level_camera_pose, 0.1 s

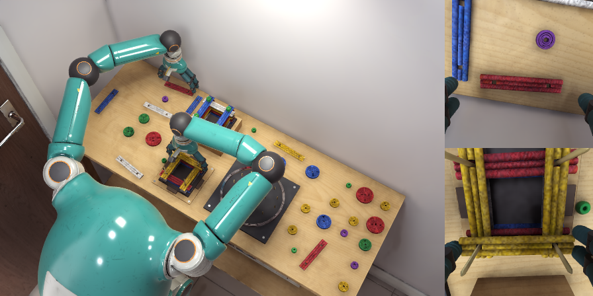R -149 1549 802, 0 100 1, -86 0 51, 114, tips 0 -68 146, 12 63 147, -12 63 147. L -197 1547 1126, 1 100 3, -91 -1 41, 126, tips 0 72 146, 12 -71 147, -12 -71 146. Base. Camera 1612, -2 88 48, 100 2 0
R463887450500600501414500551114t500500500i500500500m500500500 L451887531501600503409499541126t500500500i500500500m500500500 B500500500

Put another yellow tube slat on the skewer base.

R463887450500600501414500551099t500509502i500494501m500491502 L451887531501600503409499541125i500501500
